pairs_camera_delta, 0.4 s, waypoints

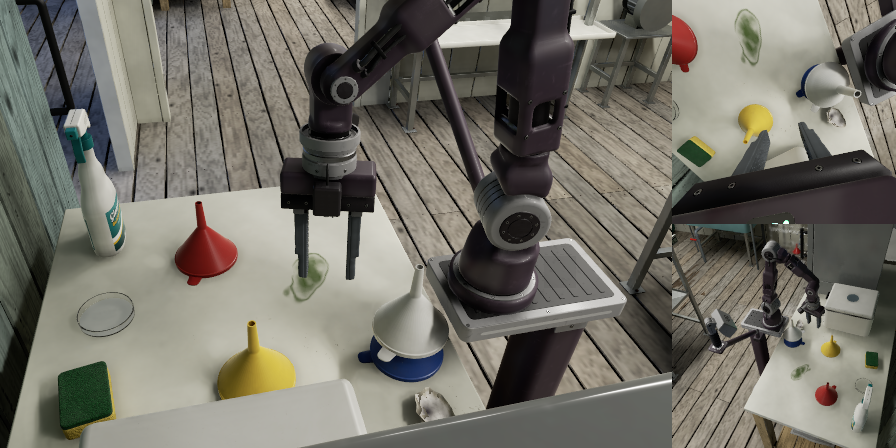R -12 56 730, -3 86 51, 100 5 -3, 50. Camera 692, 3 -79 -61

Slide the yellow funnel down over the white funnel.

position x=-40 y=+20 z=-6 rotation rx=-4.8 ry=+22.8 rz=+27.0
